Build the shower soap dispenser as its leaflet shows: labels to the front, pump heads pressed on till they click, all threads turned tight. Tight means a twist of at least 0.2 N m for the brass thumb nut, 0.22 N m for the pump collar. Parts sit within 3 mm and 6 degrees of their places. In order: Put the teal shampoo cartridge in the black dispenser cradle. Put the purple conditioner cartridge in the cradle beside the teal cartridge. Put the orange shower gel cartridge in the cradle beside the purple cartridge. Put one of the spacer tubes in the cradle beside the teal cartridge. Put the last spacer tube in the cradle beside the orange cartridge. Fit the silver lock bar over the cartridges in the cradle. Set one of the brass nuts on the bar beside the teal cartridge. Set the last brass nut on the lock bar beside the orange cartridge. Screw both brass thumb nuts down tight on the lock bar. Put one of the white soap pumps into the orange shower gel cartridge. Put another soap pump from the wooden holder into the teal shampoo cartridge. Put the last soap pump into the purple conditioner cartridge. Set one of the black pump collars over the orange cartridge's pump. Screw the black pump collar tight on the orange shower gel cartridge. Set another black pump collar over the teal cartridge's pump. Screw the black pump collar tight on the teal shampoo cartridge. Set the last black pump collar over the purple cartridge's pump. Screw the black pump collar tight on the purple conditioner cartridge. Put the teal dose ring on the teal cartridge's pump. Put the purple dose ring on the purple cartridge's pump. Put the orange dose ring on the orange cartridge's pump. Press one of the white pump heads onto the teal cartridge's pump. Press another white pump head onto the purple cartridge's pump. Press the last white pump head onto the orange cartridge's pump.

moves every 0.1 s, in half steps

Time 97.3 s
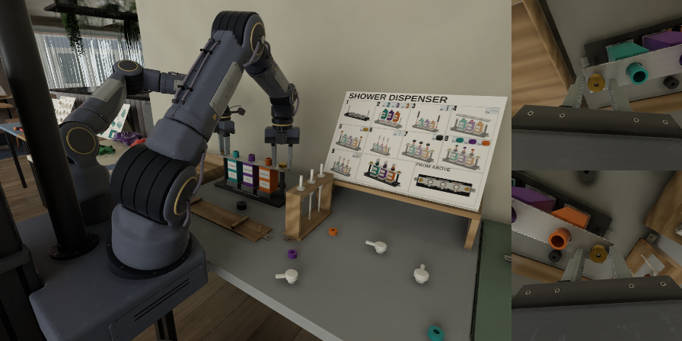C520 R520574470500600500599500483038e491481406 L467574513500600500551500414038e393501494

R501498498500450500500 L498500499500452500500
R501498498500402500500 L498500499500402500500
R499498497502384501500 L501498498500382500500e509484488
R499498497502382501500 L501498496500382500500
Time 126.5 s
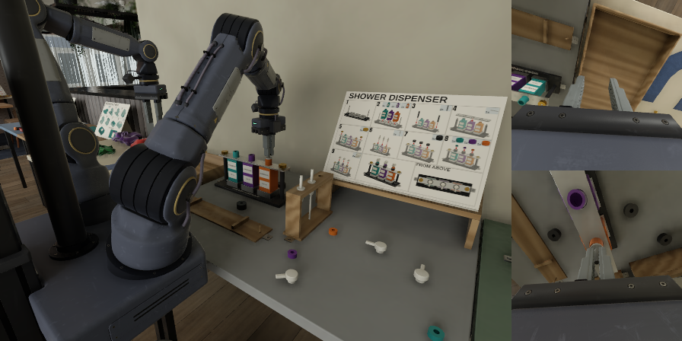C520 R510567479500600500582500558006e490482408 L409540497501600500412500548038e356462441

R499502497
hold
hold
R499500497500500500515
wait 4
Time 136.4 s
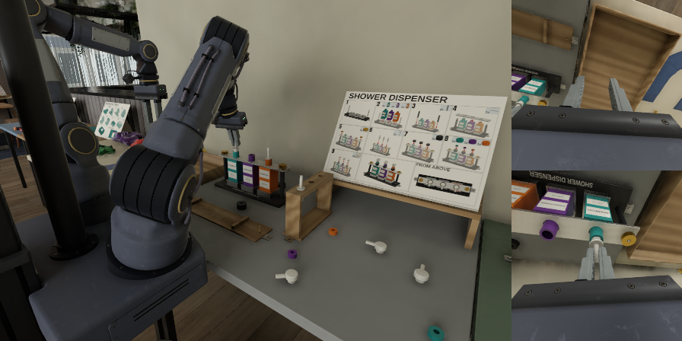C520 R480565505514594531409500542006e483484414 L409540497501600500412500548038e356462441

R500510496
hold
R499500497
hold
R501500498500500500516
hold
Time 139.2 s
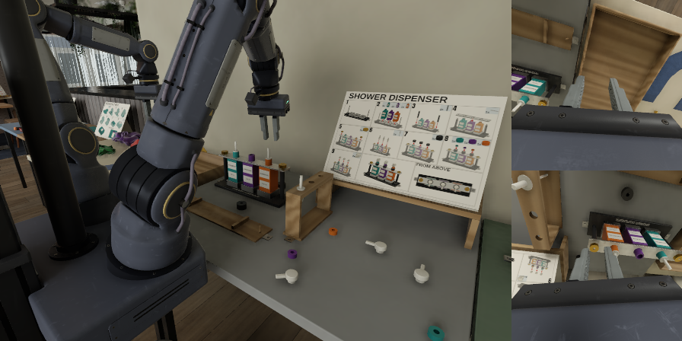C520 R512547451510597522409500541022e493465365 L409540497501600500412500548038e356462442

R552512408
R551516410495500502500
R549520411495502502500
R547526415495502502500
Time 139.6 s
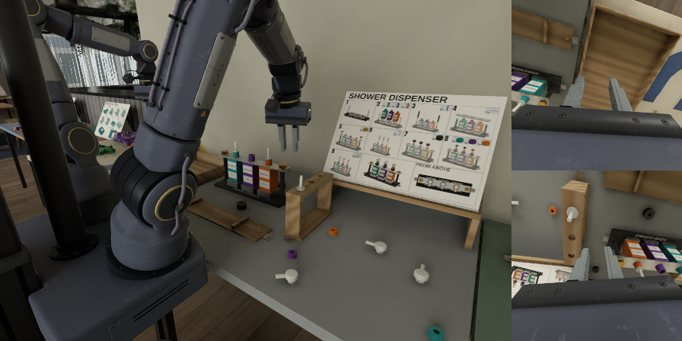C520 R523550431508598518409500542022e491464353 L409540497500600500412500548038e356462442

R536534434496500500500
R524536458496500500500
R510524478497500501500
hold
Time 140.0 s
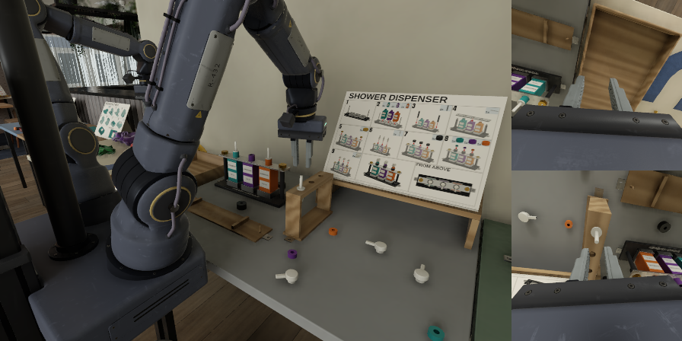C520 R529557422507598516409500542022e491464351 L409540497500600500412500548038e356462442

hold
hold
hold
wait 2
R497500501
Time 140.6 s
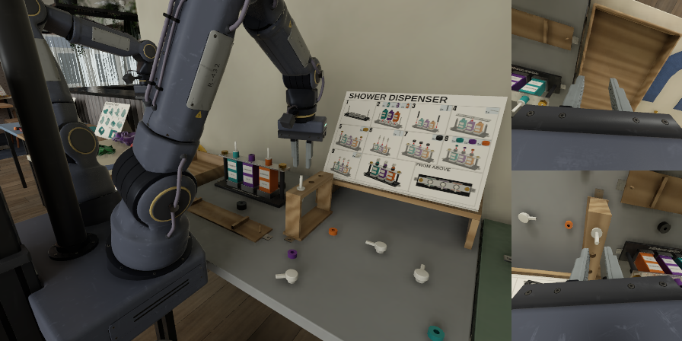C520 R529557421507598516409500542022e491464351 L409540497500600500412500548038e356462442

hold
hold
hold
R500534500
R500568500
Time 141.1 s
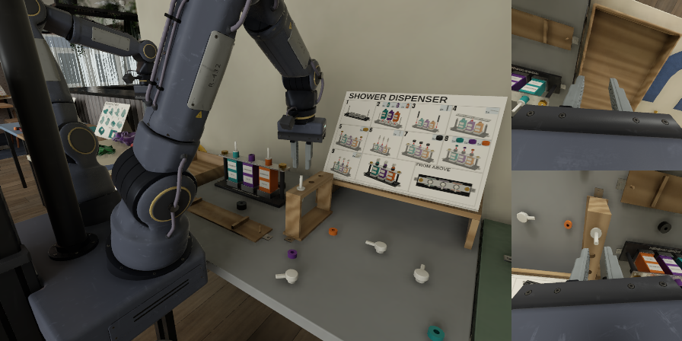C520 R529560422507598516409500542022e492465352 L409540497501600500412500548038e356462442

R500562500
R499538497
R497516497e512506502
hold
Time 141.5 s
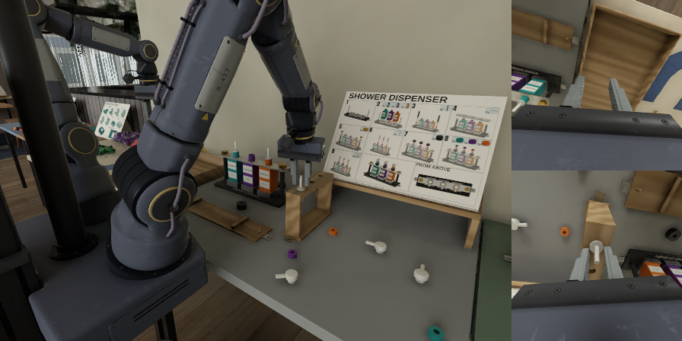C520 R529570422507599516409500542022e496467356 L409540497500600500412500548038e356462442

hold
R500498500500500500478
hold
hold
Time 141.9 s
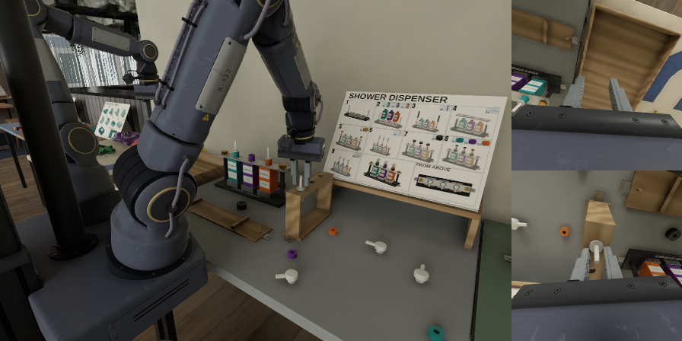C520 R529570422507599516409500542014e497467356 L409540497500600500412500548038e356462442

hold
hold
hold
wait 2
R499474497
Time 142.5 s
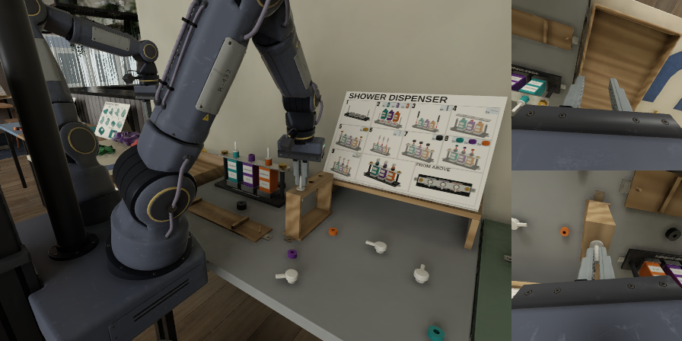C520 R529570422507599516409500542006e497467356 L409540497500600500412500548038e356462442

R499444497
R498418499
R498402499
R498394499
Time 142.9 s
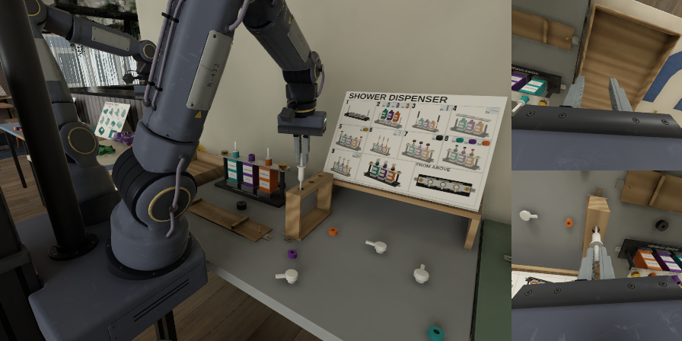C520 R529551422507598516409500542007e490464350 L409540497500600500412500548038e356462442

R498390499
R495394509500498500500
R488396521500494500500
R477418545500492500500
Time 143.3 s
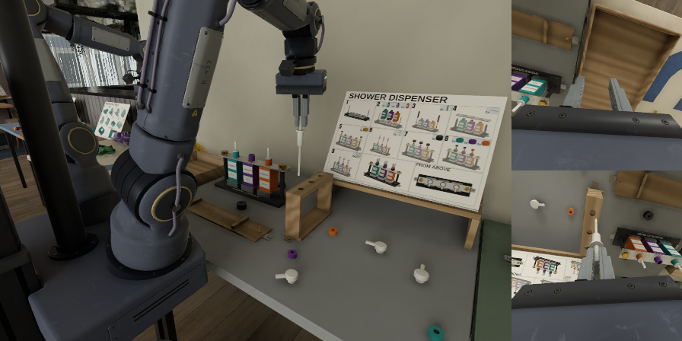C520 R527528425507598516408500539007e486462347 L409540497500600500412500548038e356462442

R465440570500492500500
R456468588500490500500
R451488595500490500500
R451500595500490500500
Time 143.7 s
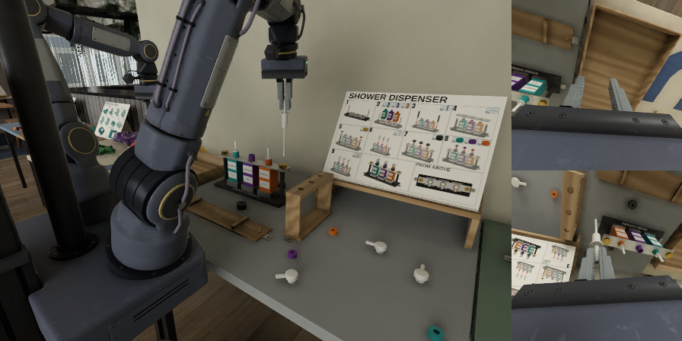C520 R518522445505599516405500533006e491464358 L409540497500600500412500548038e357462442

R450508599500490500500
R453514596503490499500
R451516595503490499500
R453516591502490501500
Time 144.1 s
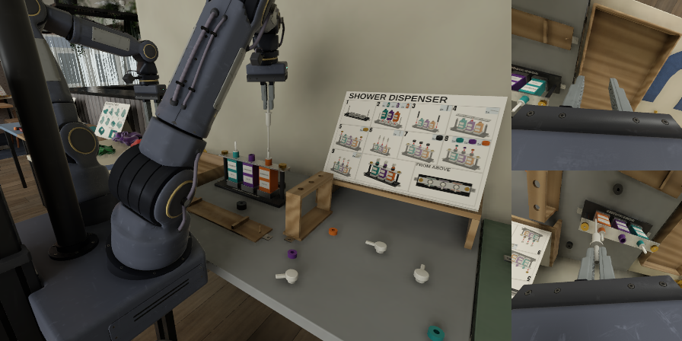C520 R508526466504599516403500525006e495468376 L409540497500600500412500548038e356462442

R451518595500490500500
R451518595501490498500
R453516589503492499500
R460512577502492501500
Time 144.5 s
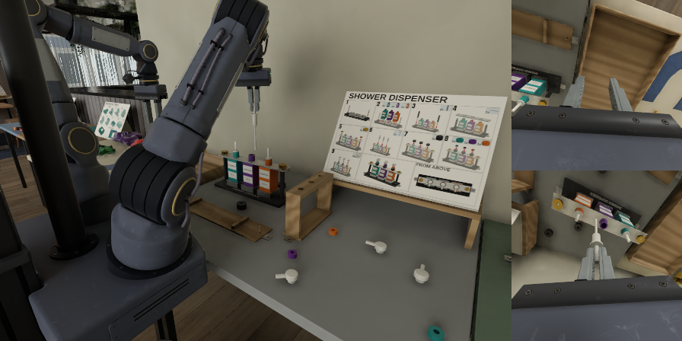C520 R497530487503599516402500519006e492475396 L409540497500600500412500548038e356462442

R472508558502494501500
R484504530
hold
hold
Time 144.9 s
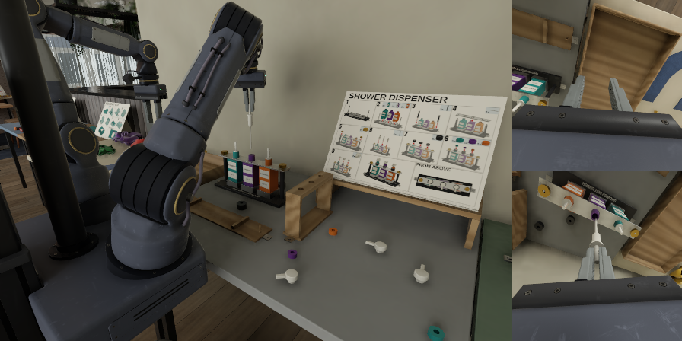C520 R494531493503599517401500517006e490480404 L409540497501600500412500548038e356462441

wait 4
R501498496
hold
hold
hold
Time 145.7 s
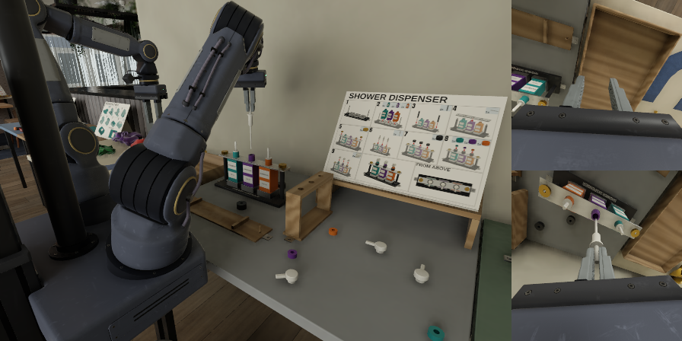C520 R495531493503598517401500517006e490479404 L409540497501600500412500548038e356462442

R500510496
R500520496
R501524496
R501522496e513508501
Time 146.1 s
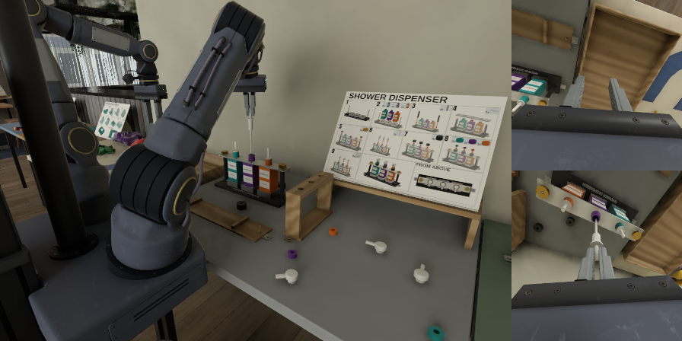C520 R495535492503598517401500517006e491479404 L409540497501600500412500548038e356462442

R501522496
R501524498
R499546497
R499568497
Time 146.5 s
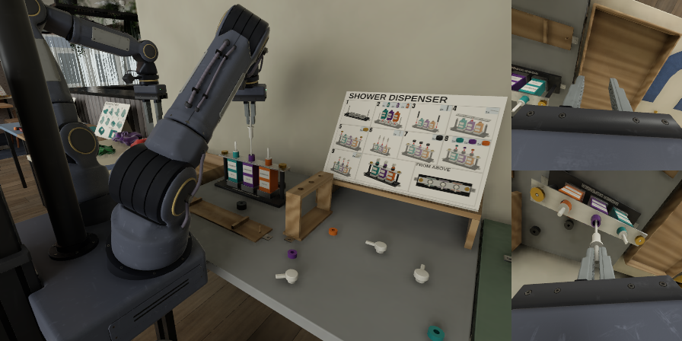C520 R495544492503599517401500517006e493481404 L409540497501600500412500548038e356462441

R501576498
R501576498
R500578496
R500574496
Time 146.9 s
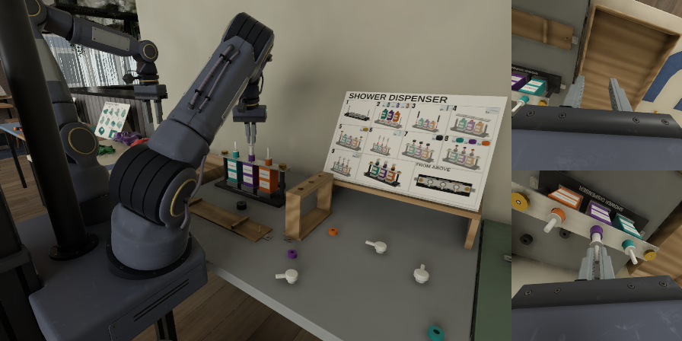C520 R495559492503598517401500517006e495484406 L409540497501600500412500548038e356462441

R500554496
R499528497
R499510497
hold
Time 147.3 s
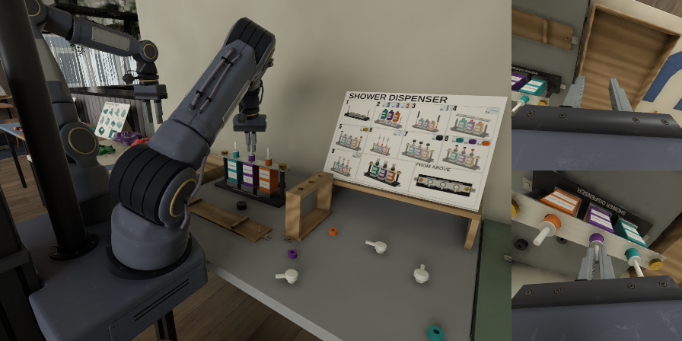C520 R495567492503598517401500517006e496486407 L409540497501600500412500548038e356462441

R500500496
hold
R500500496500500500515
hold
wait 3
